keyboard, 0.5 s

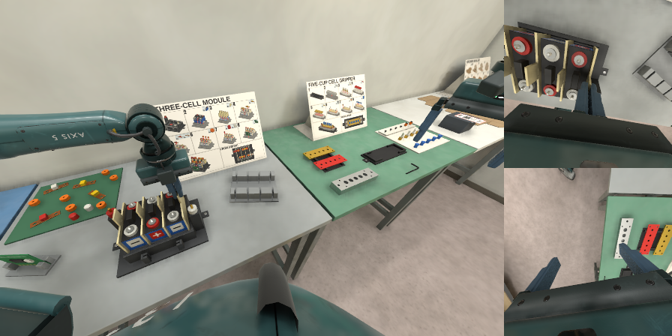R 427 200 296, 1 100 -1, -63 1 78, 110. L -208 360 307, 0 100 -1, 91 0 41, 3. Base. Camera 497, 0 66 75, 100 0 0

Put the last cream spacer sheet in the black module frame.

L> f10 x3
